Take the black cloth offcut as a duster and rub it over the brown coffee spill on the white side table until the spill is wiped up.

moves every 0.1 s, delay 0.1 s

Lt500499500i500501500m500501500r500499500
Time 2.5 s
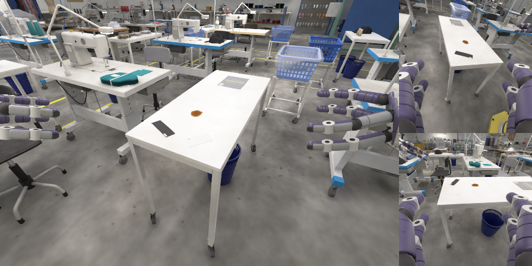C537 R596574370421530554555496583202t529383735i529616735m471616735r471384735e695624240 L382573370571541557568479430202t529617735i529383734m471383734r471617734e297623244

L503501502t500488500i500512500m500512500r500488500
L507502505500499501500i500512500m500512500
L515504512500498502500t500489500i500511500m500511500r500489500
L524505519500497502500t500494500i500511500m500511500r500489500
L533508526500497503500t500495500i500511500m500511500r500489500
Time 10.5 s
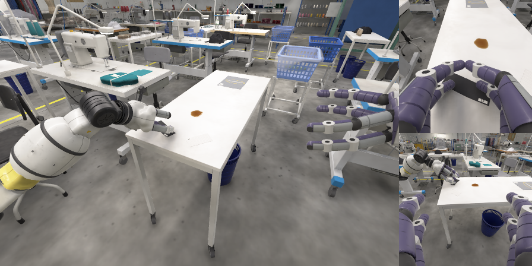C537 R596574370421530554555496583202t529383735i529616735m471616735r471384735e695624240 L458616433541556572587500451000t529509735i529487736m471459734r471543735e339624313

Lt500497499i500504498m500500501r500499500
Lt500490496i500514494m500511498r500489498
Lt500481490i500527486m500525493r500474493
Lt500471484i500541477m500539486r500461486
Lt500469483i500545474m500535486r500465486
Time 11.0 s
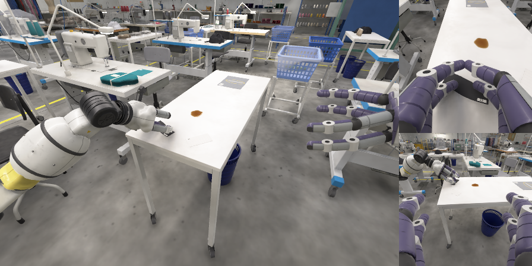C537 R596574370421530554555496583202t529383735i529616735m471616735r471384735e695624240 L458616433540556572587500451000t529507735i529488736m471474731r471527731e339624313

Li500546474m500521491r500479491
Lt500499500i500504499m500478510r500522510
Lt500498500i500507499m500486510r500514510
Lt500502500i500502499m500488509r500512509
L500500500t500497499i500507498
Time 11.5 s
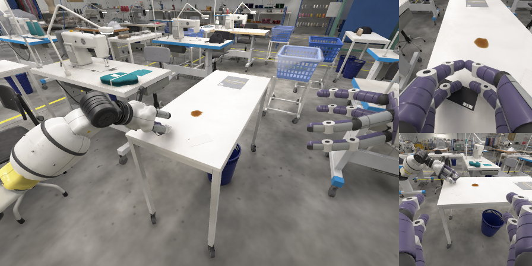C537 R596574370421530554555496583202t529383735i529616735m471616735r471384735e695624240 L458616433540556572587500451000t529509736i529487737m471476733r471524733e339624313

Lt500496498i500508498m500503501r500497501
Lm500505500r500496500
Lm500505500r500495500
Lm500505500r500495500
Lm500505500r500495500
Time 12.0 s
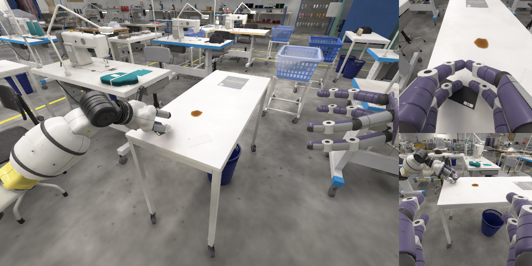C537 R596574370421530554555496583202t529383735i529616735m471616735r471384735e695624240 L458616433540556572587500451000t529510736i529488737m471481735r471520735e339624313

Lm500505500r500495500
Lm500505500r500495500
L500500500m500505500r500495500
L500497500m500506500r500494500
L501491501m500506500r500494500
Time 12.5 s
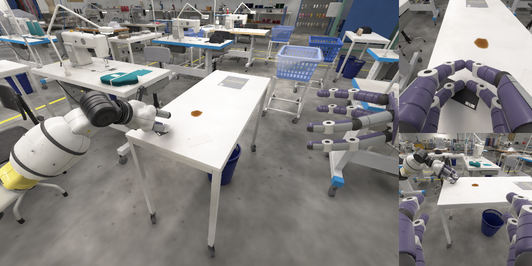C537 R596574370421530554555496583202t529383735i529616735m471616735r471384735e695624240 L458615433540556572587500451000t529510736i529488737m471487735r471514735e339624313

L504481503m500506500r500494500
L508475507m500506499r500493499
L513473512t500489495i500517493m500513494r500487494
L518476516500499500500t500499498i500503497m500502498r500498498
L522481519t500500499i500502498
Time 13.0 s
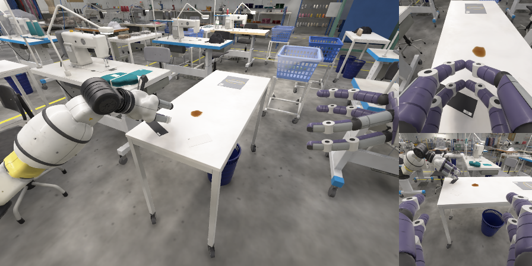C537 R596574370421530554555496583202t529383735i529616735m471616735r471384735e695624240 L462605437540556572587500451000t529509736i529489737m471490736r471511736e343620319

L522486519501500500500t500500499i500501498m500501499r500499499
L519491517502500500500t500497498i500504498m500504498r500495498
L512495511i500505498m500505498
Li500506498r500494498
L501501500501500499500t500497499m500505498
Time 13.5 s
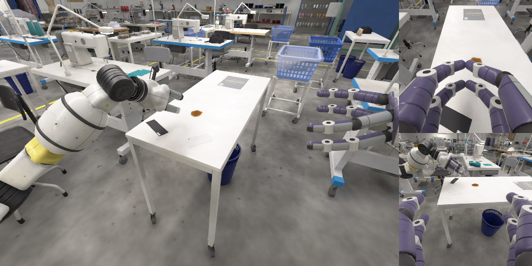C537 R596574370421530553555496583202t529383735i529616735m471616735r471384735e695624240 L471599445540556573587500451000t529510735i529488735m471489735r471511735e355615328

hold
L500501500i500505498
hold
hold
Lr500495498
